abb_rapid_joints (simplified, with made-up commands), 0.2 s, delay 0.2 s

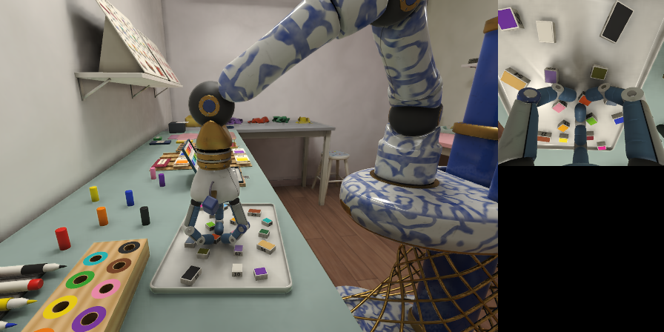R joints -44 48 -34 89 32 53 29, 547 191 10, 0 0 -100, 87 -49 0, 17, tips 0 -16 133, 15 8 133, -15 8 133. Torso joints 448. Base. Camera 503 592 277, -4 -96 -29, -100 4 0
MoveAbsJ [-44.3,48.2,-34.4,88.6,31.8,53.1,28.6], v10, fine, tool0;
g_MoveTo 17.0;
Set_thumb [0.0,-16.2,132.9];
Set_index [14.6,7.7,133.2];
Set_middle [-15.0,7.6,133.1];
Set_torso [448.5];
Set_base [0.0,0.0,0.0];

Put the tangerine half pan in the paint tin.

MoveAbsJ [-44.3,48.2,-34.4,88.6,31.8,53.1,28.7], v10, fine, tool0;
g_MoveTo 0.0;
Set_thumb [0.0,-13.9,130.8];
Set_index [8.6,5.3,129.6];
Set_middle [-9.9,5.7,129.2];
Set_base [-0.1,0.1,0.0];
